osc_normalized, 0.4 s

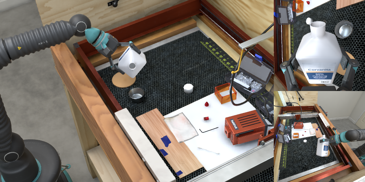R 586 -137 905, 57 -41 -71, -79 -6 -61, 83. Camera 135 -1311 1984, 26 67 -70, 89 -45 -10

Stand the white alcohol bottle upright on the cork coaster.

[-0.024, 0.015, 0.126, -0.406, 0.103, 0.086, -0.52]
